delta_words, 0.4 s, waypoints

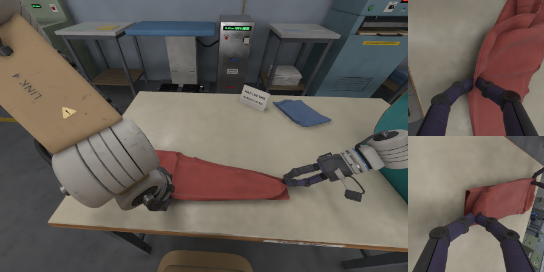R 252 427 226, -71 71 4, -71 -71 4, 0, tips 0 -8 148, 0 5 146. L -101 428 192, 2 95 33, 6 -33 94, 0, tips 0 6 147, 0 -9 148. Base. Camera 454, 0 71 70, 100 0 0

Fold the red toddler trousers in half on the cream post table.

R right 1 down 2 near 1 open 1t500535476i500459467 L down 4 near 2 tipaway 1t500466476i500547463 B500500500
